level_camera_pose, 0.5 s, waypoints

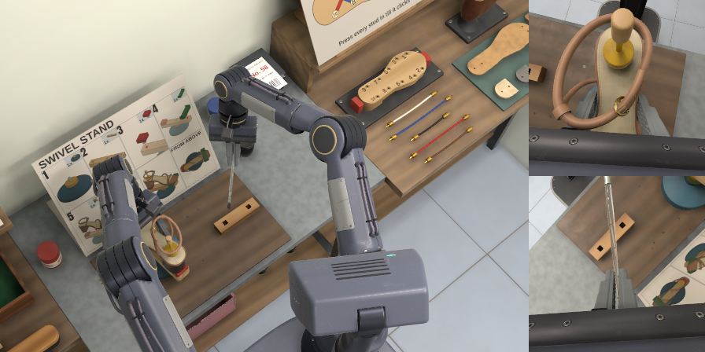R -11 1621 924, 1 93 -36, -100 3 4, 4. L -189 1663 722, 37 87 -34, -68 0 -74, 51. Base. Camera 2590, 4 88 48, 100 -4 0
R497905481501593464400503504004 L453916430537587466432500426051 B500500500

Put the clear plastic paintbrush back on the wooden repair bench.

R522916506495598481411504546000 L453916430537587466433500426033
